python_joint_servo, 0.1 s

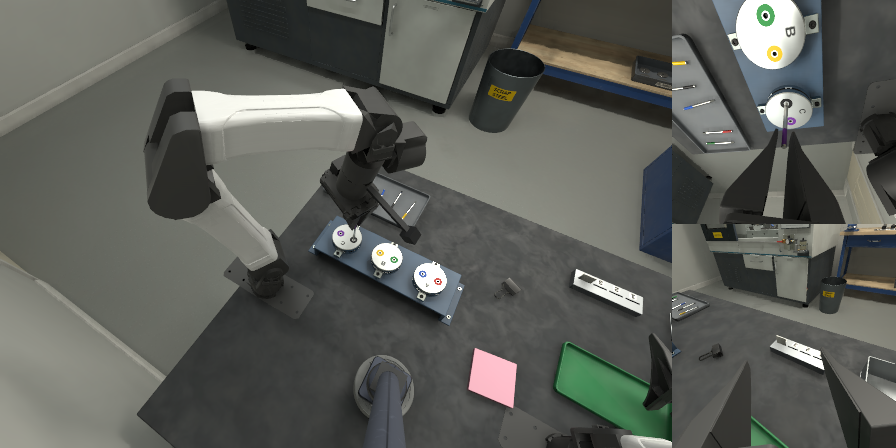R joints -65 3 143 61 18 54, 283 -368 128, 80 53 -27, 58 -80 14, 75. L joints 38 -14 116 82 105 106, 220 179 117, 10 25 -96, -92 39 1, 14. Camera -99 36 633, 48 28 -83, 51 -86 0
right.servo_j([-1.131, 0.060, 2.493, 1.056, 0.309, 0.939])
right.gripper.move(0.075)
left.servo_j([0.664, -0.242, 2.032, 1.432, 1.832, 1.847])
left.gripper.move(0.014)

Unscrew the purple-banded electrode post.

left.servo_j([0.664, -0.257, 2.043, 1.388, 1.835, 1.661])
